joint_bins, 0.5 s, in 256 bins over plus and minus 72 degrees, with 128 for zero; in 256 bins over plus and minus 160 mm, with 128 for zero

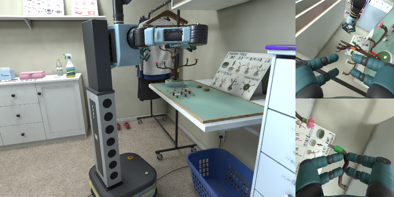R joints 92 59 -99 139 -6 -85 71, 538 -186 1166, 100 -8 0, 3 41 91, 4, tips 19 -10 107, 19 10 107, -19 10 108, -19 -11 108. L joints -16 34 19 121 130 -59 -48, 423 193 1098, 42 -89 17, -32 -32 -89, 24, tips 18 20 109, 19 -20 109, -19 -20 109, -19 20 109. Torso joints 710. Base. Camera -497 -1093 1168, 54 79 -29, 82 -57 -3

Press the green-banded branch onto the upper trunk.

128 129 128 128 128 129 128 0 128 130 126 128 126 126 128 125 125 128 130 126 129 128 127 128 127 129 128 55 128 128 128 128 128 128 128 128 128 128 128 128 128 125 221 113
